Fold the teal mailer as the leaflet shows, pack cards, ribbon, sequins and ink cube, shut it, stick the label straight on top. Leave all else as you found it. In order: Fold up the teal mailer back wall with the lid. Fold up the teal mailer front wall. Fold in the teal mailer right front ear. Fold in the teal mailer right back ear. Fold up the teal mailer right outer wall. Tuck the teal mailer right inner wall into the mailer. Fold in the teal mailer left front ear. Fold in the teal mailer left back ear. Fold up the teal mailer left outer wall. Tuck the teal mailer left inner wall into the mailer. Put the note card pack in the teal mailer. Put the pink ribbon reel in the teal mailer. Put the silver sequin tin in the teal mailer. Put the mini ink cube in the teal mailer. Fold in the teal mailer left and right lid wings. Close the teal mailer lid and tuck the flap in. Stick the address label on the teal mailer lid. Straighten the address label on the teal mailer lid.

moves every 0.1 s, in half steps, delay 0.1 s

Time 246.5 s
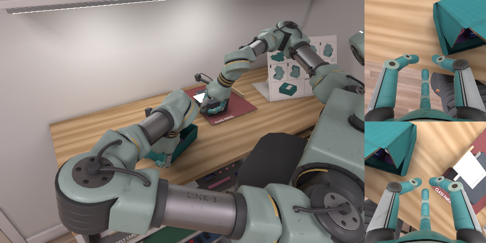C539 R528636439468592522570508571020t500483647i516509646m484509647e601572470 L482636374470592523541491591032t500525647i521488646m480488646e470575296

R498448488491516496500t500505500i496498500m504497500 L477500508533458452500t500526500i524486500m476486500
R498440488488518495500i496498500m504498500 L477500508532458450500t500524500i523487500m477487500
R499434487488520495500t500503499i496498498m504498498 L477500508531458448500t500516500
R499426487485522494500t500509495i489494493m512494493 L477500508528458448500
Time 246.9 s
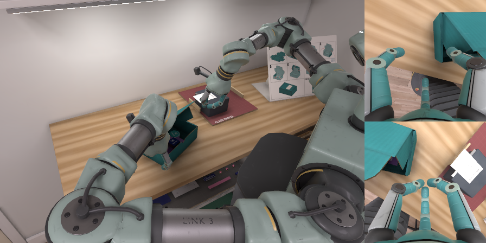C539 R528629438471594520575509565008t500489647i511506646m489506647e600568469 L479637376485593534517469593096t500557647i548472647m452472647e469585287

R498424485485524494500t500499500i499499500m501500500 L477500508524458445500
R495420482484524493500t500498501 L477500508523458443500
R489424476484524493500m498501502 L478502510520460443500
R479430471482522492500 L476502511519462441500
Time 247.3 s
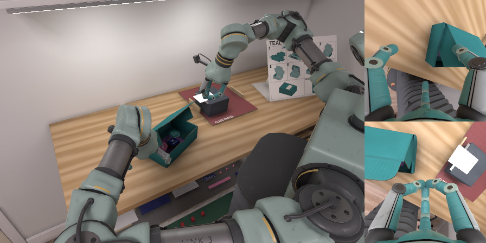C539 R527618436476596516583511555001t500491646i508504645m493504645e599562466 L476637378503589546485455588121t500569647i559466647m440466647e470594280

R467444461480518493500i500500501 L476502511517462440500
R457460456478512494500 L476502511516464438500
R447478452479508496500 L478502510513466438500
R444490449479504496500 L478502510509468435500
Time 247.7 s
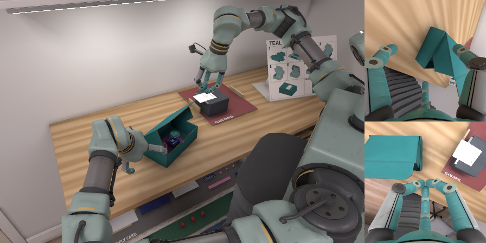C539 R523607430482598508589513543004t500490646i509505647m491505647e593557462 L472638380521579558449458575122t500569647i559466647m440466647e471601277

R441498448480500497500 L478502510508468433500
R439500449480500497500 L481502511506470433500
R440502451478498498500 L481502511506472433500
R440502451479500500500 L481502511504476434500
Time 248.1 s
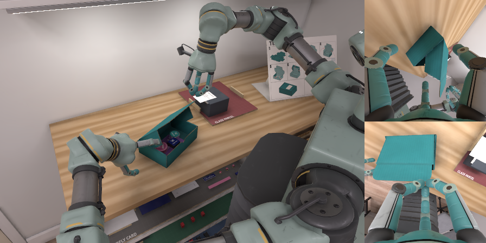C539 R513607422485599497590515540004t500490646i509505647m491505647e583559458 L468638382536565567425478562122t500569647i559466647m440466647e472608277

R442502450479500500500 L479504512501478433500
R442504450479500500500 L479504512500480431500
R442502450479498500500 L479502512499482429500
R442504450481498499500 L482504513496484429500
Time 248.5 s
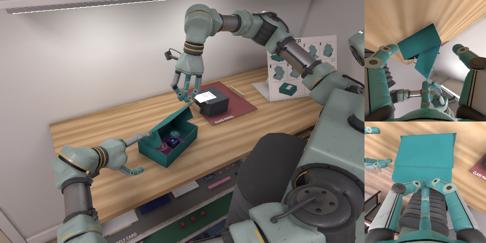C539 R503607413486598486590519539004t500490646i509505647m491505647e574562454 L465638384548548573415507552122t500569647i559466647m440466647e472614280

R443502452481498499500 L482502513496486429500
R444502454481500499500 L484502516495490430500
R449504455481500499500 L498502529495492434500
R458506457483500498500 L517502543493494439500
